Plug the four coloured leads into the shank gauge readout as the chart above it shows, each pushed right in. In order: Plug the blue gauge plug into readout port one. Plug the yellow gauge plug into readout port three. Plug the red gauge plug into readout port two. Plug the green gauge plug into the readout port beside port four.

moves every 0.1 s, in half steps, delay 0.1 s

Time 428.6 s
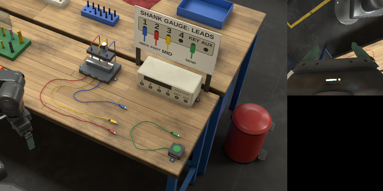C549 R395826481500600500436500576110e307753505

hold
R499500502 B501498501
B503492504
B507483508
B510475512
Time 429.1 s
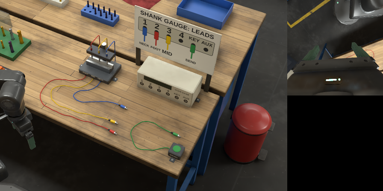C549 R398826481500600500435500576110e310753503

B513468516
B516461520
R503500500 B519454523
B522448526
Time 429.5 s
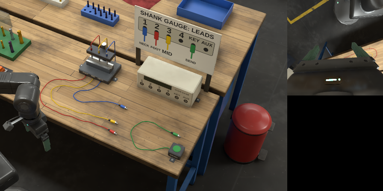C549 R415826478500600500430500572110e326753495

B524444528
B525441530
B526438531
B527436532
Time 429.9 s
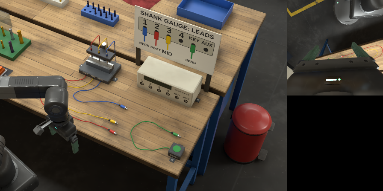C549 R441826476500600500424500565110e350753485

B528435532
B528436532
B527438532
B525440530
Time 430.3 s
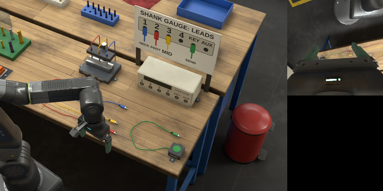C549 R470826476500600500418500558110e378753477

B524443528
B522448526
B519454523
B516460520
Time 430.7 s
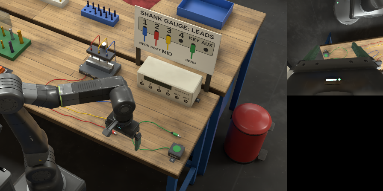C549 R493827478500600500414500551110e402753472

B514467517
B511475513
B507483509
B504491504
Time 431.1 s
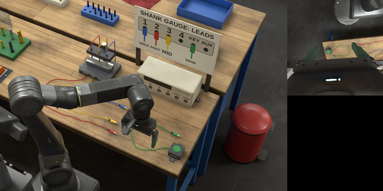C549 R505827480500600500412500547110e414753470

hold
hold
hold
hold
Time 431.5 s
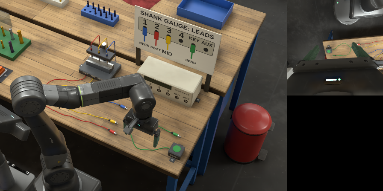C549 R505826480500600500412500547110e414753470

hold
hold
R493510525503514498460
R489522550505528497460
R482532572507534495460
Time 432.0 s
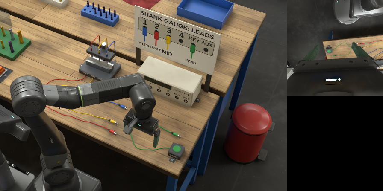C549 R504828484501600501416500553110e414753469

R482540584507534495500
R479542591507532495460
R480542593507532495460
R480542593505534494465
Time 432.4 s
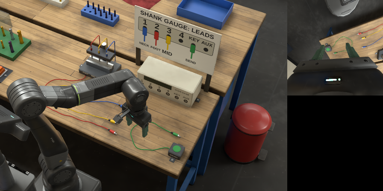C549 R500836502505600504431500573070e415753467

R480544593505534494500
R480544593507534493500
R482542592507534493500
R481542590505532494500
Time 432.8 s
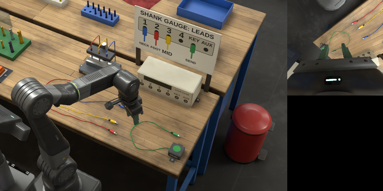C549 R496846522512599506452501588035e421752470

R479544591505532494500
R480542593504534492500
R481542590504534492500
R481544590503534493500
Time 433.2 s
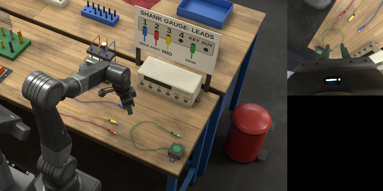C549 R492855541519598504476501597035e428753481

R482544589501534492500
R482542589501532492500
R481544587501532492500
R480546586501534492500
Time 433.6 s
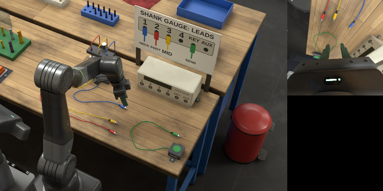C549 R488864560525597499501501600035e433756500

R481550580501534492500
R485548565500532493500
R489544550500532493500
R492534533500532493500
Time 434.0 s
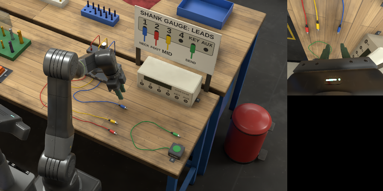C549 R484875576529595491526501597035e435763519

R493524522498530494500
R497512510499520496500
hold
hold
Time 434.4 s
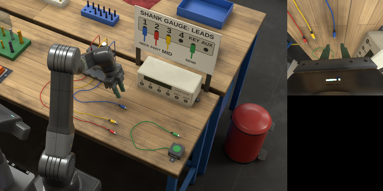C549 R483880581531594485543500590035e435767525

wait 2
R500498497
hold
R500496497
hold
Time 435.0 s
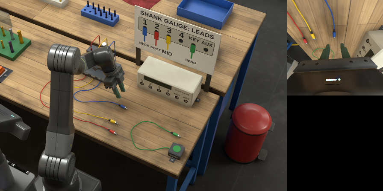C549 R483880581531594485543500590035e435766525

hold
hold
R501520494500504500500
R503542493500506500500
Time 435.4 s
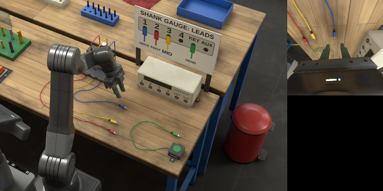C549 R483881580531594485544500590035e435767526

R505562494500508500500
R506570491500508500500
R504566492500508500500
R502552496500508500500
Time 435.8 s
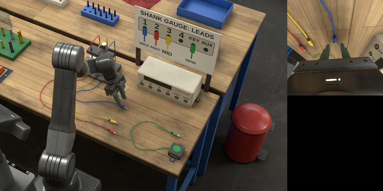C549 R485895579530594483549500587035e438773534

R500540497
R500530497
R499516496
hold
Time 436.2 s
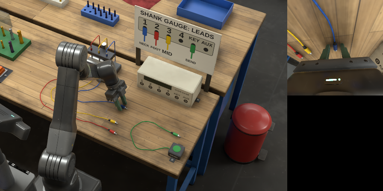C549 R485902579530594482551500586035e439776538

R499500498
R499500498501500502465
hold
R499500498500500500500
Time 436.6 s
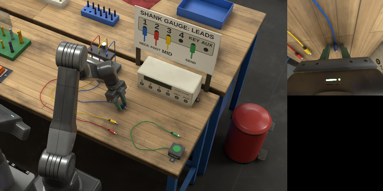C549 R485902579529594483551500586035e440776538

hold
hold
hold
hold
hold
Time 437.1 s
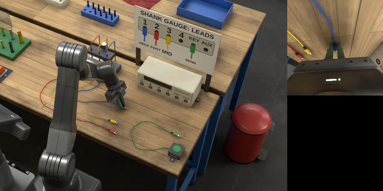C549 R485902579529594482551500586012e439776538

R501490502500484500500
R501480502500468500500
R500470500500460500500
R501466502500460500500
